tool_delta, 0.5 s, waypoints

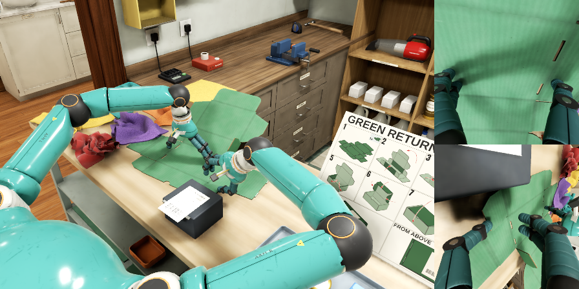R -17 641 790, -46 74 49, -51 -67 54, 44, tips 0 -33 146, 12 28 147, -12 28 147. L -111 685 988, 7 99 14, -87 -1 50, 126, tips 0 85 140, 12 -89 138, -12 -84 141. Base. Camera 1555, -1 55 83, 100 2 0

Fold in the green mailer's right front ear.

R511554512498500500486t500513498i500501500m500501500 L503500510496501501500t500498501i500507504m500502501
